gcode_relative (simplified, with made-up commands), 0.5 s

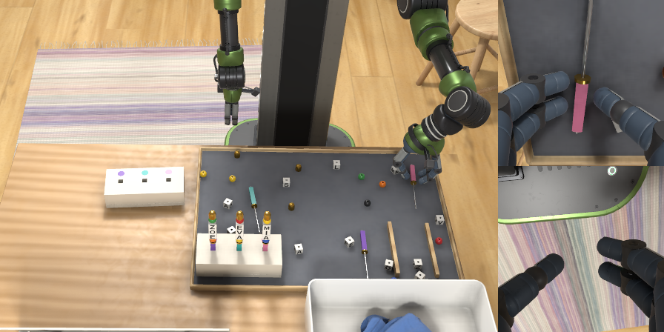R 73 -198 547, 0 -1 -100, 100 0 0, 27, tips 0 -23 145, 12 22 147, -12 22 147. L 569 271 851, 0 0 -100, -4 -100 0, 20, tips 0 19 145, 12 -18 146, -12 -18 146. Base. Camera 1743 -87 2102, -68 -2 -73, -5 100 2

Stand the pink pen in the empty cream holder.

T1 G91 G1 X0.0 Y0.0 Z0.0 A0.0 B0.0 C0.0 S27.2
T2 G91 G1 X0.4 Y-0.1 Z-6.6 A0.0 B0.0 C0.0 S20.6
